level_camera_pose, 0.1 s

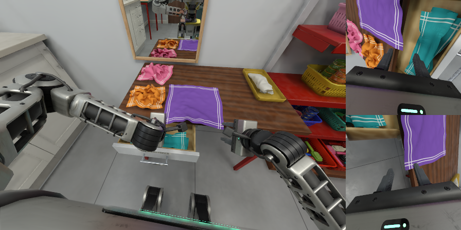R 211 401 247, -17 73 66, 9 -66 75, 51. L -44 401 275, 7 75 65, -9 66 -75, 51. Base. Head 8 50. Camera 1163, 0 77 64, 100 0 0
R553600312483573566509434575051 L489600319507575565491566425051 B500500500 E500500

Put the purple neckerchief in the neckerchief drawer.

R553602312483566573508427568051 L489602319508569572492573432051
